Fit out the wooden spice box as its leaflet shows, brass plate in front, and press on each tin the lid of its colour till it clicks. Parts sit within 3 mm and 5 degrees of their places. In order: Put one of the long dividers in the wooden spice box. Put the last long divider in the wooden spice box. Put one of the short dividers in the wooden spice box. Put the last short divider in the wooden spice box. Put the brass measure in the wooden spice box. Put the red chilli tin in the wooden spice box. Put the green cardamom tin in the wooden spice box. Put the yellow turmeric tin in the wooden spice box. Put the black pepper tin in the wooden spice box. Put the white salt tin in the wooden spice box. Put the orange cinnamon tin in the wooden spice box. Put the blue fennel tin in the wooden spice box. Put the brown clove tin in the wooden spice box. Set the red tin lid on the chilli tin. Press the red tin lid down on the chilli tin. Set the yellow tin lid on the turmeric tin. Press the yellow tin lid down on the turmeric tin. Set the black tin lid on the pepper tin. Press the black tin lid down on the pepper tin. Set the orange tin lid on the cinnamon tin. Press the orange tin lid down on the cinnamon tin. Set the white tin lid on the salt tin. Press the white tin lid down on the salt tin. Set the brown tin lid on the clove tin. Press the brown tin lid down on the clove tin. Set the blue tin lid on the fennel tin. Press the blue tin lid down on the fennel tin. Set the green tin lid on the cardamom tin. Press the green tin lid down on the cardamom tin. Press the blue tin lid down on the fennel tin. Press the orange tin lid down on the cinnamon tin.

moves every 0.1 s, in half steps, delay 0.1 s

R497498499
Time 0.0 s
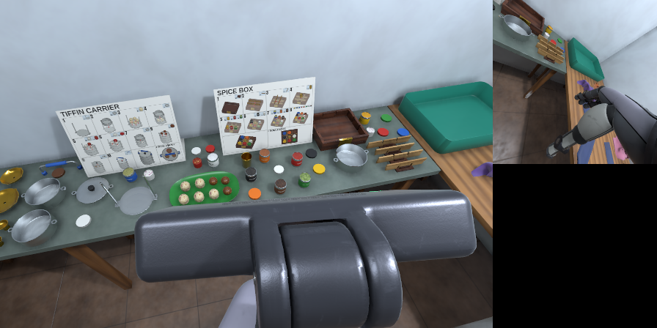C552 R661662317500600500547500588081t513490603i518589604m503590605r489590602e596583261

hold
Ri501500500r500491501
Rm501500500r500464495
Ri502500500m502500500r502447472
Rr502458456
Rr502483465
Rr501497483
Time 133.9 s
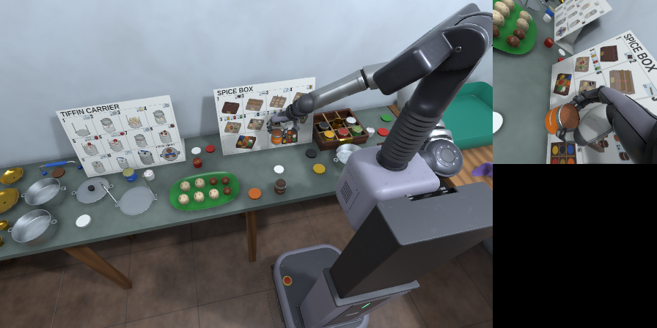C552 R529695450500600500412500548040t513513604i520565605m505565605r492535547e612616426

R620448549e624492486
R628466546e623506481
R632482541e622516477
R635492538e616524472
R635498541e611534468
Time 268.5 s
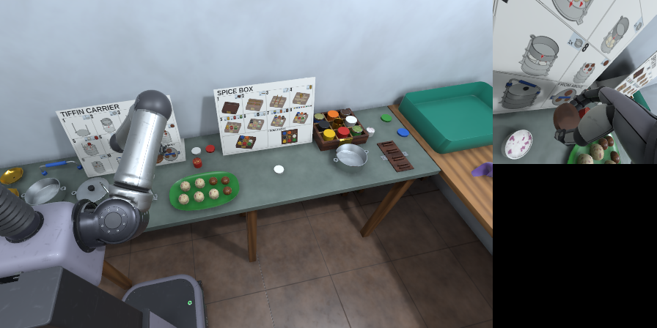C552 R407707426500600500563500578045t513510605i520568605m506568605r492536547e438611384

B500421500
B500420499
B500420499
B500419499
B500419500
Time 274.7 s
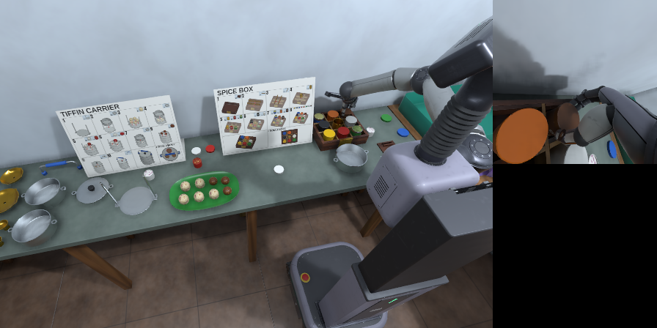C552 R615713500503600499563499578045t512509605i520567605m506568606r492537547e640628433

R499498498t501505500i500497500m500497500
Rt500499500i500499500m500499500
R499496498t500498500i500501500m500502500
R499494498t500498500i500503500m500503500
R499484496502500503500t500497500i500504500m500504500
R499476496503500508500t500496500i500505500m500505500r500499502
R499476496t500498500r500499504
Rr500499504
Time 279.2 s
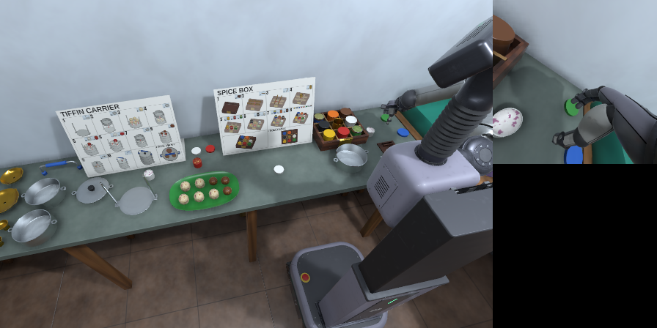C552 R661712485500600500520500598058t513504605i520575605m505575606r492533555e686618414

R592518468500472500500
R576514473499476498500
R560510478499482498500
R537506487
hold
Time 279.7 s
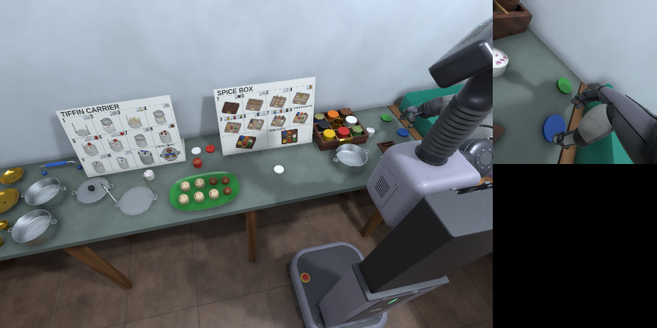C552 R679716479500600500501500600058t513504605i520575605m505575606r492533555e695619405

hold
hold
R499498498
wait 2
R497516499
R496532501
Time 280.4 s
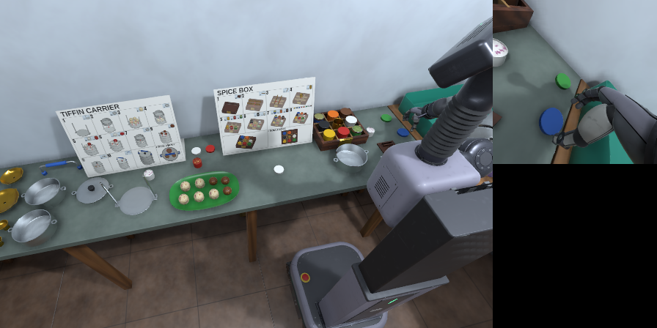C552 R683716478500600500498500600058t513504605i520575605m505575606r492533555e695618404

R496544501
R497544502502500499500
R498542501
R497542499t500504500i500496500m500496500
R499530498t500505500i500495500m500495500
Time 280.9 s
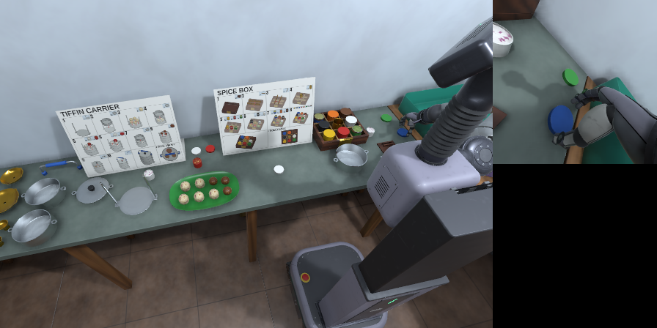C552 R682725478501600500498500600058t513504605i520575605m505575606r492533555e697627405

R497518499t500505500i500495500m500495500
Rt500504500i500495500m500495500
Rt500504500i500495500m500495500
R499500498t500499500i499500500m500494500
Rt500503500i500499500m500499499
Rt500509500i500497500m500498499r500501498
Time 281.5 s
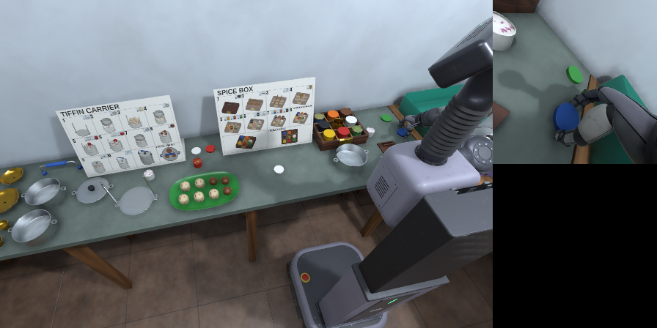C552 R682728478501600500498500600047t513508605i520568605m505567606r492533555e698631405

Rt500512499i500495500m500497499r500500497
Rm500496499
Rt501511499i499494499m500494499r500500498
Rt501510499r500500498
Rr500500498
Rr500500498
R499496498
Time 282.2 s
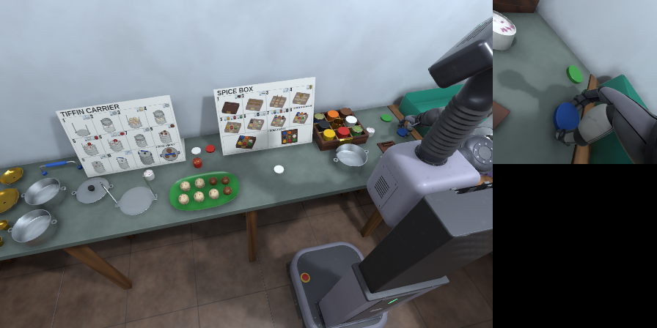C552 R682728478500600500498500600045t513510605i520568605m505567605r492534551e698631405

R499482498m500495499r500501498
R496466501
R481442504500494500500
R462426504500488500500r500501498e472426509
R435416508500478500500
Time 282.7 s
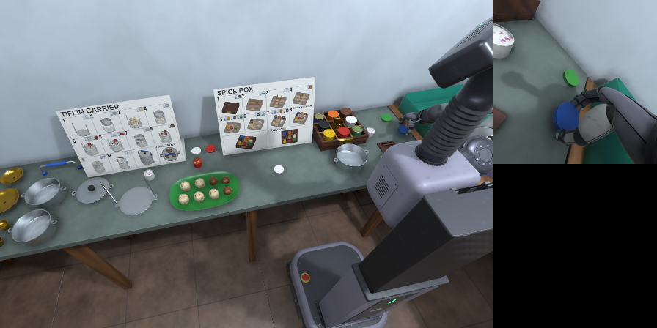C552 R681724478500600500497500600045t513510605i520568605m505567605r492535549e698627405

R415416510500470500500
R397422512500464500500
R386430515500462500500
R378442516500460500500
R373454516498460501500
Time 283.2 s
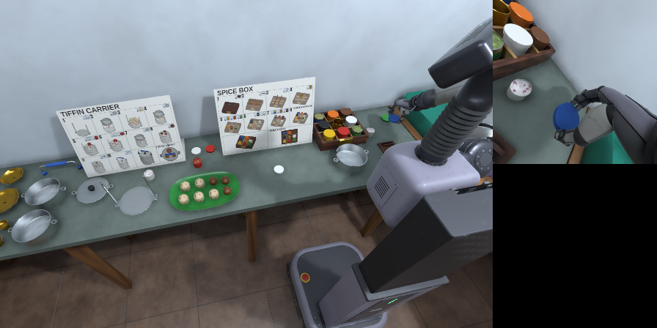C552 R662707481500600501474499597045t513510605i520568605m505567605r492536547e686610410

R369470517498460501500
R366482516500462500500
R366492516500462500500e409494540
R366496516500462500500e409502538
R364498518500462500500
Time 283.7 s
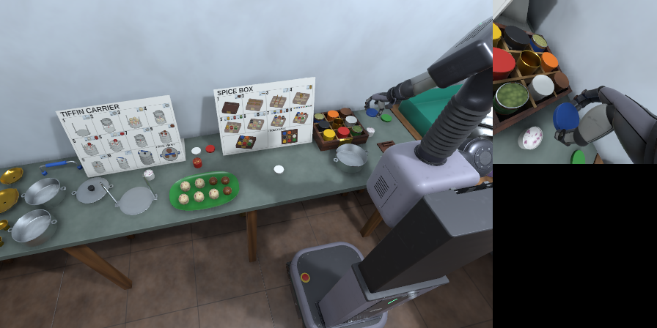C552 R635702485500600500449500586045t513510605i520568605m505567605r492536547e665602419

R363500516500462500500
R363504516500462500500
R366506516500462500500
R366512516501462502500e405540521
R370514516501464502500e413548518
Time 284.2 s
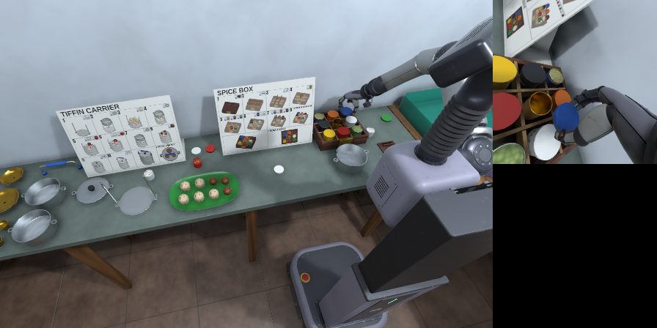C552 R608702489501600500427501569045t513510605i520568605m505567605r492536547e643605425

R381516514501468502500e421552515
R395516513500470500500e430552511
R415514510500476500500e442548508
R432510507500480500500
R458506502
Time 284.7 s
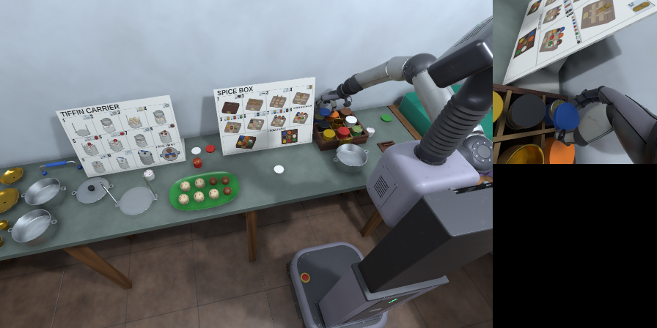C552 R585706492500600500414501551045t513510605i520568605m505567605r492536547e626615428

hold
hold
R499498498501500502500
hold
hold
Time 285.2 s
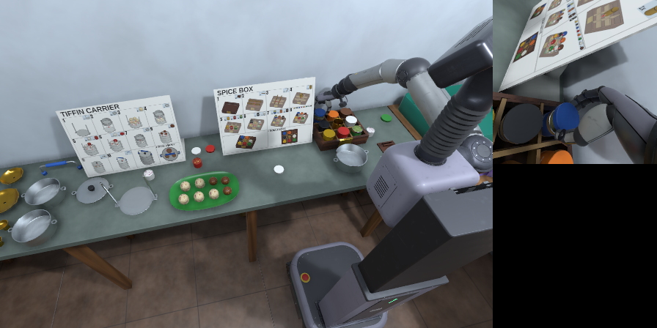C552 R581707492500600500412500548045t513510605i520568605m505567605r492536547e623618428

hold
hold
hold
R502498499
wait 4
R500518500
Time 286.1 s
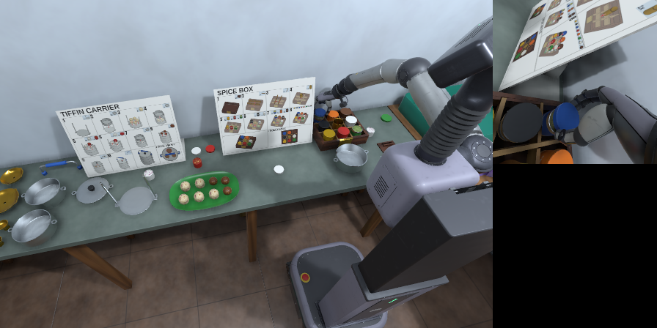C552 R582707492500600500412500548045t513510605i520568605m505567605r492536547e623618428

R500534500502500499500
R500540500
R500530500
hold
R501506497
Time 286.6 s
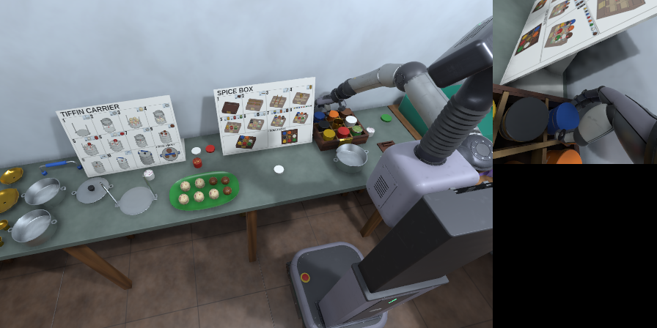C552 R582713493500600501412500548045t513510605i520568605m505567605r492536547e623622429

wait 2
R499500498t500505500i500497500m500498500
R499498498t500499500i500499500m500499500
Rt500498500i500501500m500501500
R499496498t500498500i500503500m500503500
R501486497t500497500i500504500m500504500
R502476496498500501500t500505500i500495500m500495500r500498509
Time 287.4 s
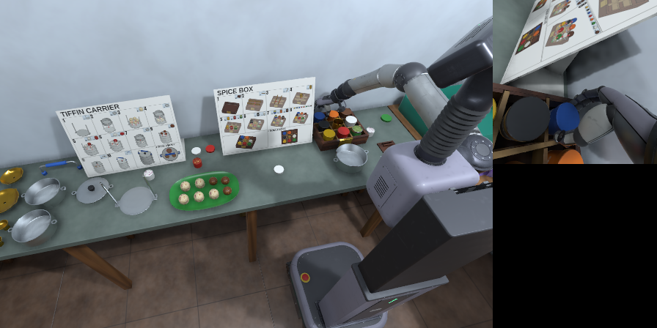C552 R582713493500600501412500548050t513507605i520570605m505569605r492536547e623623429

R502478496t500512500i500489500m500492500
Rm500495500
Rt500504500i500495500m500495500
Rt500501500i500501500m500498500
Rt500503499i500498500m500497499r500500499
R499496498t500503500i500499500m500498500r500501500
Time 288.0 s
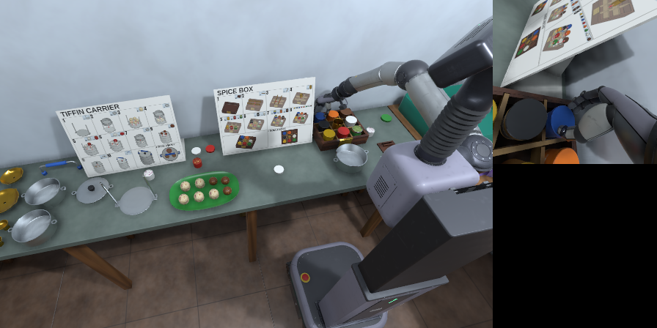C552 R582710492500600500412500548032t513517605i520560605m505562605r492533556e623620429

Rt500503500i500498500m500498500
R499498498t500499500i500501500m501500500
R499504498t500499500i501500500m501500500
R499508498i501500500r500499500
R499512498i500499500
R501516497t500501500i499500500
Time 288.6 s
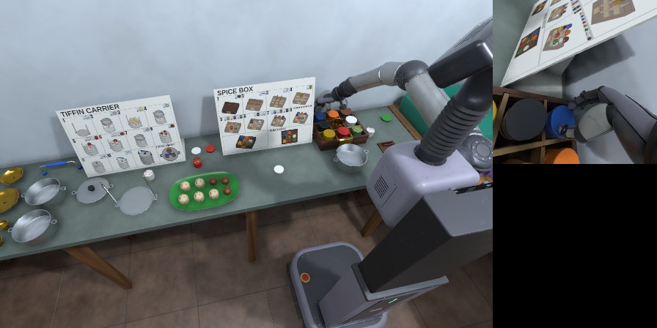C552 R582710493500600500412500548029t513518604i521560605m506560605r492534556e623621429

R501520497m499500500
R501524497
hold
R500524500499500498500m500500501
R500522500t500502500
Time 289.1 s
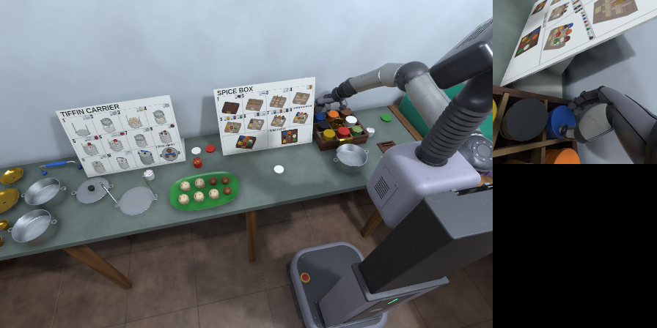C552 R582711492500600501412499548029t513518604i519560605m505560604r492533556e623622429

Ri501500500
hold
hold
R501510497t500503500
R501498497500500500500m500501502
R499486498e511482498
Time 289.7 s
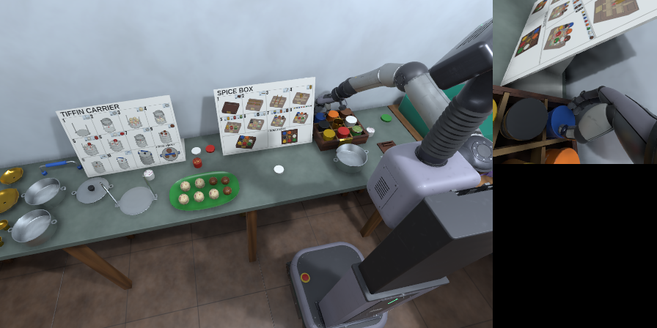C552 R582711492501600501412500548028t513519604i520559605m505560605r492533556e622622429

R504474499500502500500t500497500i500505500m500505501
R526460502500508500500t500486500i499513500m500516500
R557454505498518501500t500485500i499514500m500514499
R593464509500530500500t500489500
R621480514500540500500i500504500m500502499
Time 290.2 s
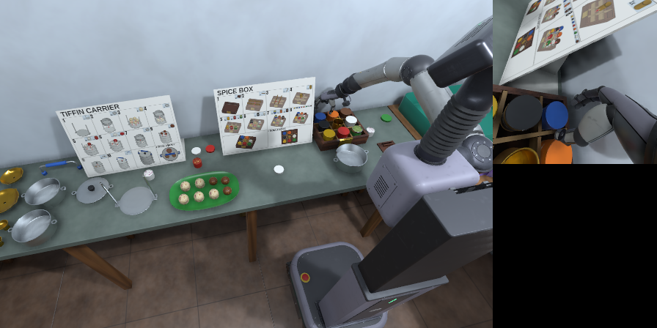C552 R587705493500600500415500553053t513508605i520572605m505574606r492533556e625616428

R637492516500544500500e575468497
R641496515500546500500t500499500e579478499
R641498515500546500500e577482496
R641498515500546500500e569488494
R642500517500546500500e563492493
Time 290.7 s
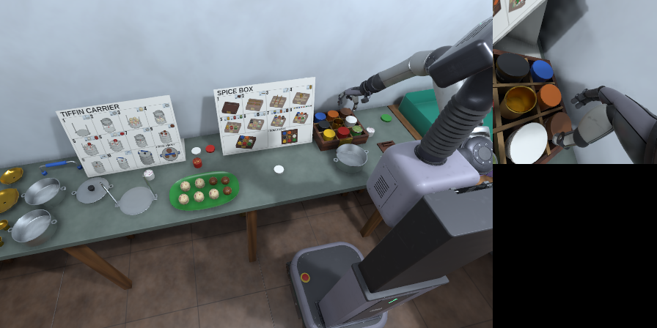C552 R615703497500600500436500577058t513504605i520575605m505575605r492533556e640609427

R641502515500548500500e559498494
R639508516499548498500e553504496
R639514516501548497500e550514499
R635526517501548497500
R631538515502546499500
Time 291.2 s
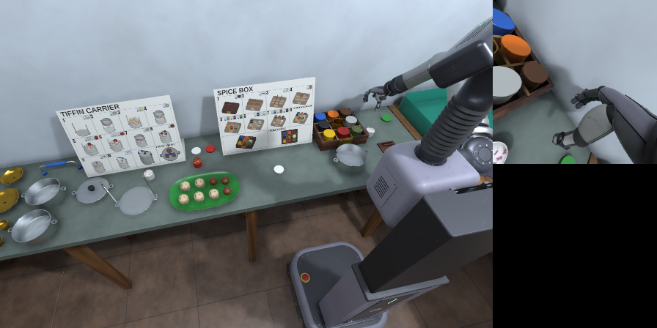C552 R645705501500600500465500594058t513504605i520575605m505575605r492533556e652609426

R617546512500542500500
R604548511500538500500
R582542510502532499500
R562534506502526499500
R538520503
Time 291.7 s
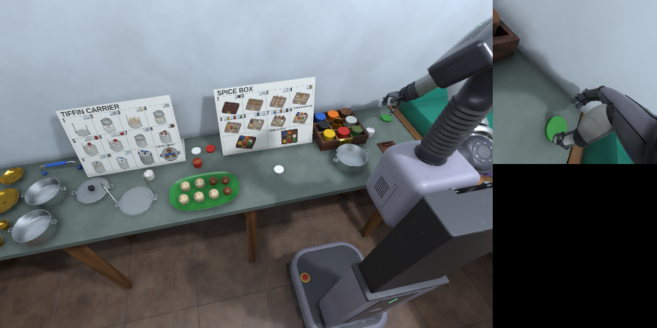C552 R667714504500600500493500600058t513504605i520575605m505575605r492533556e659618429

hold
R504502499
hold
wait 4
R496498498
hold
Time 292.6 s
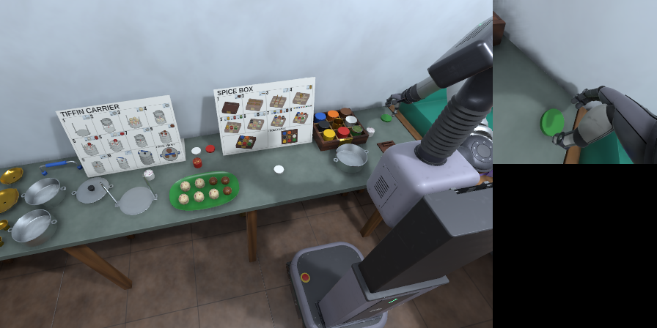C552 R671717504500600500497500600058t513504605i520575605m505575605r492533556e660621429

hold
hold
R499512498
R500528500
R500540500
R501542502e515540504
